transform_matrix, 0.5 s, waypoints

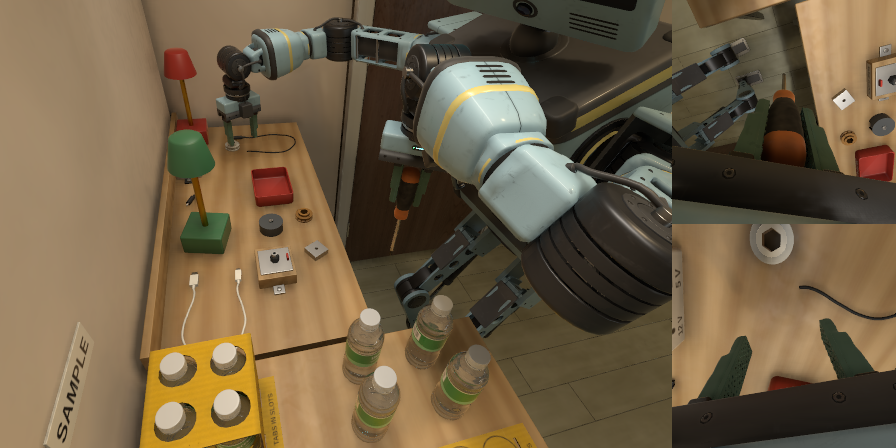R 540 -494 78, 0 1 -100, -92 -39 0, 68. L 343 79 252, 0 -1 -100, 83 -55 0, 29. Base. Camera 651 497 631, -30 -68 -67, -94 34 7
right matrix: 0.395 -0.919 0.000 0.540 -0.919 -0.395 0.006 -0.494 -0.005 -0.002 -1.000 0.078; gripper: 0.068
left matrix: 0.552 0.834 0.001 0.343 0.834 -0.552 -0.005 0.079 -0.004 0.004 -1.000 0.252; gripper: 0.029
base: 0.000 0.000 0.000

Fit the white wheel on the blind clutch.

right matrix: 0.125 -0.992 0.009 0.566 -0.992 -0.124 0.008 -0.573 -0.007 -0.010 -1.000 0.057
left matrix: 0.552 0.834 0.001 0.343 0.834 -0.552 -0.005 0.079 -0.004 0.003 -1.000 0.252; gripper: 0.000
